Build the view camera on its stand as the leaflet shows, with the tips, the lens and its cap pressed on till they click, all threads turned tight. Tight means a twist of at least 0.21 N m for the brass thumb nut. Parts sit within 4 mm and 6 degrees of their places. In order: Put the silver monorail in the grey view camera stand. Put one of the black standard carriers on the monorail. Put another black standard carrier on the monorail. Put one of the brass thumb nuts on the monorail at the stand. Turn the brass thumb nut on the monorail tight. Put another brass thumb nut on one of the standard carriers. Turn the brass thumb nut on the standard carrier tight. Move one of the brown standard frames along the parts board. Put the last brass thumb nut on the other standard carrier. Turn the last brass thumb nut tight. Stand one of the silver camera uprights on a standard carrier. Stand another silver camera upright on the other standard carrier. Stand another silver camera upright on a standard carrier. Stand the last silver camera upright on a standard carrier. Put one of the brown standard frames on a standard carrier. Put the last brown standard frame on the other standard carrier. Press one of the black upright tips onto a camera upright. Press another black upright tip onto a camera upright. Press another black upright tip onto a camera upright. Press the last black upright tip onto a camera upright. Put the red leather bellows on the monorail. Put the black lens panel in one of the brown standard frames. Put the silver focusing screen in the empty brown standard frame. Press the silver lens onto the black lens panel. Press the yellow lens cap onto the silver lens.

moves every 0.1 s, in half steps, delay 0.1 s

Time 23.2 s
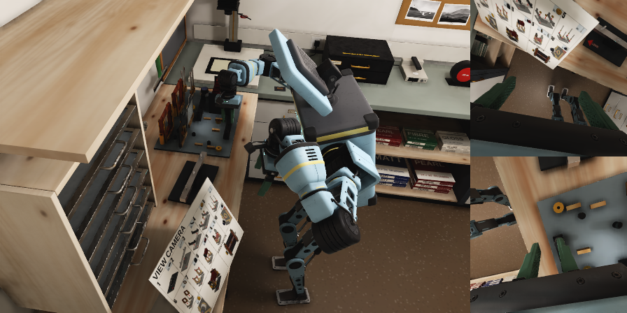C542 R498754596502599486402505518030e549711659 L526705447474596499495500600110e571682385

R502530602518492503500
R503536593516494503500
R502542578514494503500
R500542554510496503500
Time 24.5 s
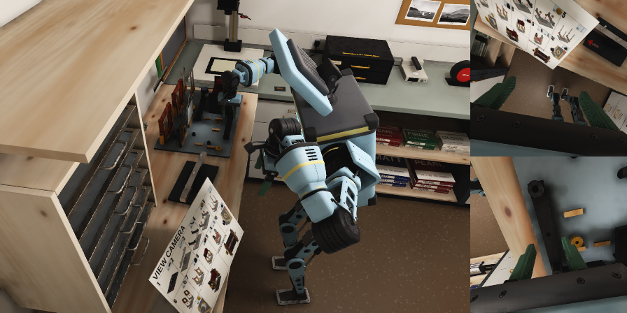C542 R499767621500600500401500513046e562712665 L526705447474596499495500600110e571682385

R500504500
R498524500
R498548500
R498556498500498500500
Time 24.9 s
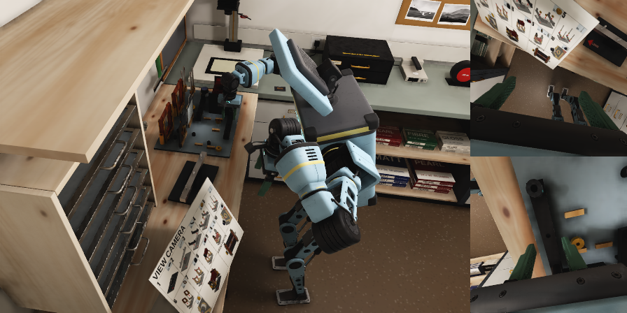C542 R498771621500600500401500513046e562712665 L526705447474596499495500600110e571682385

R500552498
R500544500
R500534502
R500518500
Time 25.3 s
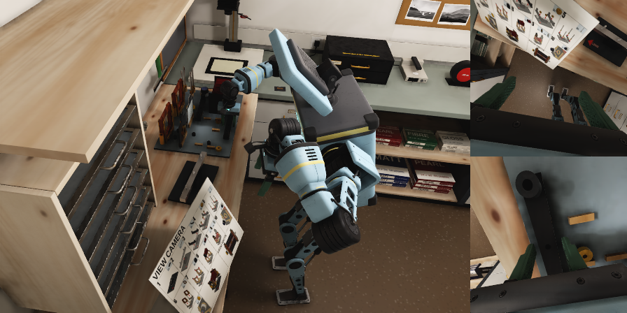C542 R498782621500600500401500512046e561716664 L526705447474596499495500600110e571682385

hold
hold
R500500500
R500500500500500500460
R500500500500500500460
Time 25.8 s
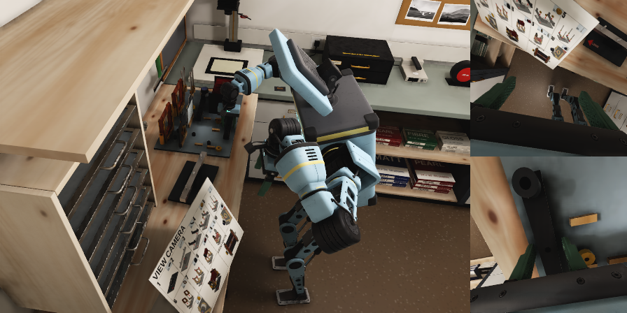C542 R498783621500600500401500512046e561716664 L526705447474596499495500600110e571682385

R500500500500500500460
R500500500500500500470
R500498500
R500482500
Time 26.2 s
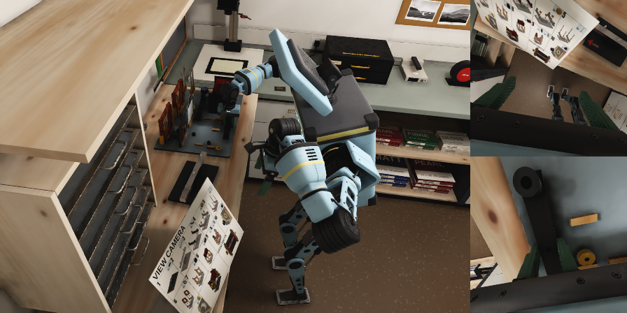C542 R498783621500600500401500512030e561716664 L526705447474596499495500600110e571682385

R498464498
R497448492500494500500
R492438479500484500500e482484495
R481436456500470500500
